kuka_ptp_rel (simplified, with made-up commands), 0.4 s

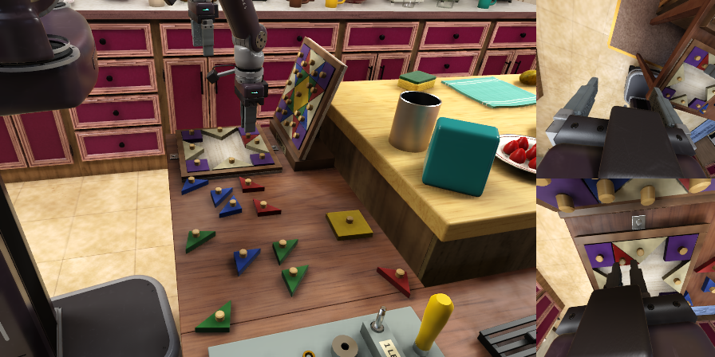R joints -26 62 19 68 0 30 31, 486 19 60, 1 0 -100, -9 -100 0, 18. L joints 14 29 28 93 1 30 -14, 450 284 196, 1 0 -100, 0 -100 0, 94. Torso joints 794. Base. Camera 132 -820 502, 37 74 -55, 91 -42 5

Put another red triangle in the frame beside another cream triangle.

R: PTP_REL {A1 6.85, A2 -9.06, A3 6.76, A4 11.92, A5 -0.65, A6 -9.45, A7 -4.67}
R: GRIP(26.2)
L: PTP_REL {A1 0.05, A2 0.04, A3 0.00, A4 -0.03, A5 0.04, A6 0.01, A7 -0.09}
